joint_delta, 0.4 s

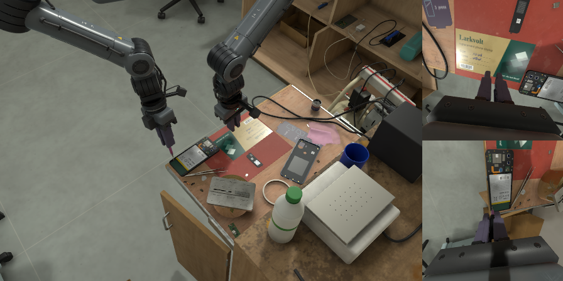R joints 102 7 -127 101 -47 -10 -119, 479 1 831, 27 12 -95, 81 51 29, 11. L joints 96 30 -124 100 -67 0 4, 446 218 798, -6 13 -99, 42 -90 -14, 13. Torso joints 374. Camera 1137 -33 1696, -58 15 -80, 26 97 -1

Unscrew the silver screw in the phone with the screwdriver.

R485533478586548332512489 L500500500501500500501500
